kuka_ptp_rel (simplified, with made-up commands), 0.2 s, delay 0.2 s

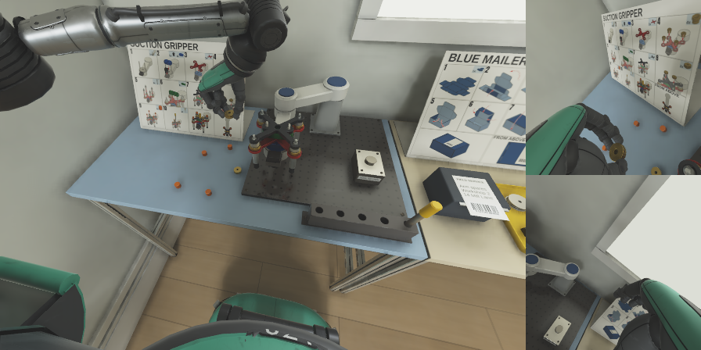R joints 117 45 -53 94 77 -114 42, 478 -213 498, 0 -1 -100, 100 0 0, 96, tips 15 -12 123, 21 106 124, 4 106 125, -13 107 122, -28 104 102. L joints 110 35 -97 100 73 -115 133, 514 177 205, 0 1 -100, -27 -96 -1, 18, tips 16 -30 124, 24 -62 126, 6 -63 125, -10 -42 56, -22 -42 51. Torso joints 231. Base. Head 11 45. Camera 139 16 481, 59 14 -80, 19 -98 -3

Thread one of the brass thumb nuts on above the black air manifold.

R: PTP_REL {A1 0.08, A2 -0.02, A3 0.03, A4 -0.08, A5 0.01, A6 -0.05, A7 -0.05}
L: PTP_REL {A1 4.61, A2 -11.38, A3 -6.13, A4 -12.47, A5 13.20, A6 0.26, A7 7.33}
L: GRIP(2.9)
